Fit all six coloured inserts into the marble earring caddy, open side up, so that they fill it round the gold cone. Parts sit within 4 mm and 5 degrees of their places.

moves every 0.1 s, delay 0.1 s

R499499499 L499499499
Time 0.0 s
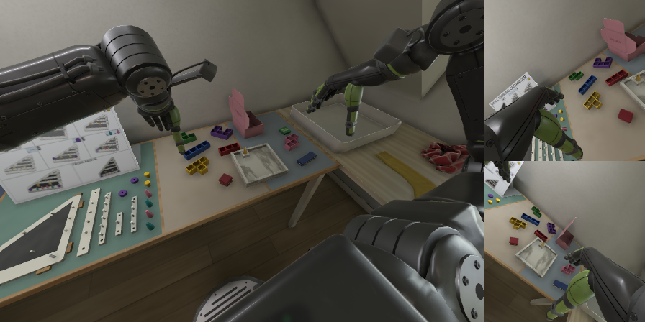C547 R549557333500600499450501587096t515488623i521606624m504606625r487607622l472604602e613559292 L453569332500600499549500413096t515512623i521394624m504394625r487393622l472396602e402534265

R499497499 L499497499
R500491499e500493499 L500491499e501492501
R500484498e501485498 L500484499e501484501
R499478498e501479499 L500478499e501478500
R499473498e499478502 L499474498e502477500
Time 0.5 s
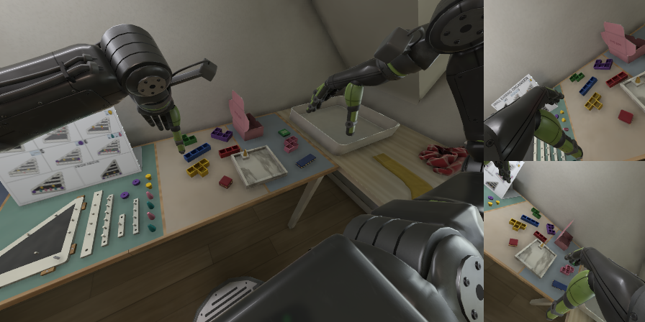C547 R549557333500600499450501587096t515488623i521606624m504606625r487607622l472604602e613559292 L453569332500600499549500413096t515512623i521394624m504394625r487393622l472396602e403534265

R499474499e499479502 L499474498e502478500
R499478499e500481501 L500478498e501481501
R500480499e501482499 L500481499e501481501
R500479498e501481498 L500480499e501480501
R500479498e501481499 L500479498e501480501
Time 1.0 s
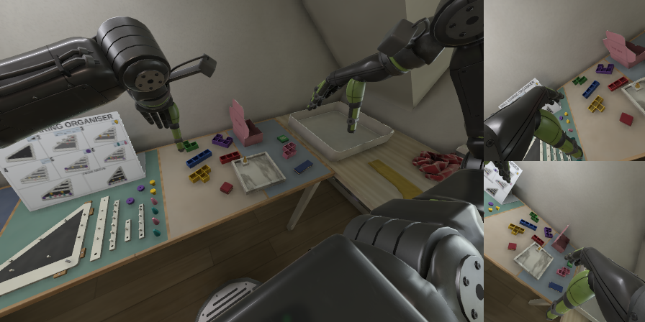C547 R549555333500600499450501587096t515488623i521606624m504606625r487607622l472604602e613559293 L453567332499600499549500413096t515512623i521394624m504394625r487393622l472396602e403534265

R499478498e500480499 L500478498e501479501
R499478498e500479499 L499478498e501478501
R499478499e501479498 L499479498e501478501
R500482499e502481496 L499482499e500480501
R500489498e502487495 L500488499e500487501
